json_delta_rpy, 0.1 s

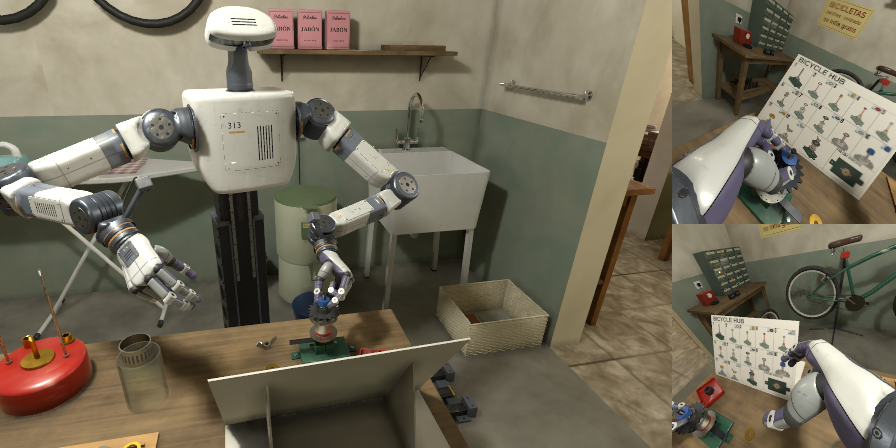R 526 -255 1051, 13 70 -70, 98 -18 0, 80, tips 15 -1 124, 24 94 125, 6 94 125, -10 40 66, -21 39 59. L 498 40 911, 49 -70 -53, -82 -58 0, 8, tips 15 -30 124, 16 -63 125, 6 -44 69, -10 -40 61, -21 -40 55. Base. Camera 1230 -329 1470, -81 44 -40, 47 88 1

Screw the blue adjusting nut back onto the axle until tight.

{"left": {"position": {"x": -0.5, "y": -0.2, "z": -0.2}, "rotation": {"roll": 0.0, "pitch": 0.1, "yaw": -1.6}, "grip": 0.00}}
